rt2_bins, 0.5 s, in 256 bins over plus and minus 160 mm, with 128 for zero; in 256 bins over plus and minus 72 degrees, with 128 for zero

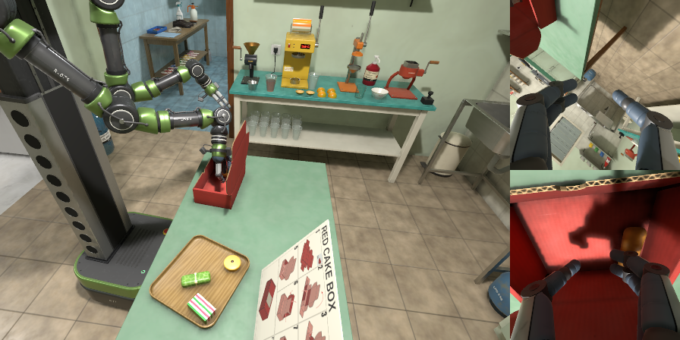R 553 45 842, 14 0 -99, 0 100 0, 42, tips 0 -30 145, 12 30 147, -12 29 146. L 456 419 961, 73 -22 -64, -23 81 -54, 51, tips 0 35 145, 12 -34 147, -12 -33 146. Base. Camera 822 -775 1534, -13 78 -61, 98 20 4

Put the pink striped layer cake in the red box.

0 128 127 140 128 128 128 170 128 128 128 128 128 128 128 128 128 128 128 128 128 128 128 152 128 128 128 128 128 128 128 128 128 128 128 128
